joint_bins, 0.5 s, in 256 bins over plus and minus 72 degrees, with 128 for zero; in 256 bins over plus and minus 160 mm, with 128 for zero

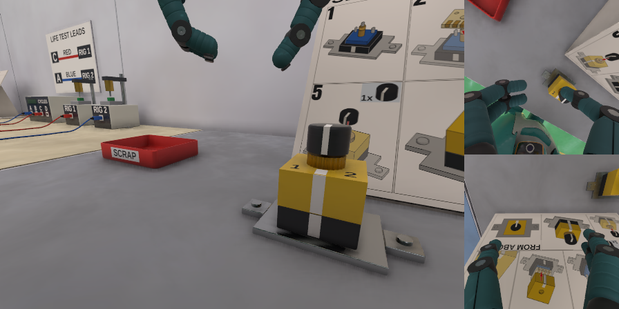R joints 137 73 -77 112 115 -97 -19, 448 -161 176, 0 0 -100, 0 100 0, 126, tips 0 -75 146, 12 74 147, -12 74 147. L joints 150 74 -92 130 -61 82 25, 365 131 139, 0 1 -100, 51 -86 0, 49, tips 0 37 137, 12 -29 131, -12 -29 131. Torso joints 334. Base. Camera 172 42 105, 86 44 -24, 45 -89 0

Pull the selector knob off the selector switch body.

128 128 128 128 128 128 128 255 128 128 128 128 128 128 128 128 128 127 126 128 128 128 127 129 85 128 126 126 128 129 128 128 129 128 128 128 128 128
